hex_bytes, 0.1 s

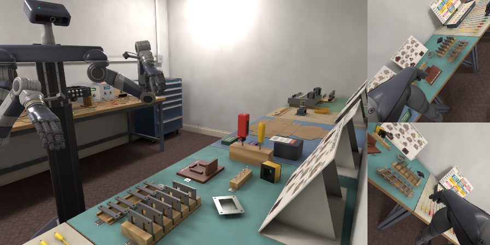R -439 269 755, 8 97 -22, 78 -19 -59, 96, tips 15 -12 123, 21 106 124, 4 106 125, -13 107 122, -28 104 102. L -156 149 1165, 0 100 0, -54 0 84, 96, tips 15 12 123, 21 -106 124, 4 -106 125, -13 -107 122, -28 -104 102. Base. Camera 479, 0 25 97, 100 2 0

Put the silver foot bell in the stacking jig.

8007888BD86B83D80A000800800800800800800800800800800800800800800800800800800800800800000800800800800800800800800800800800800800800800800800800
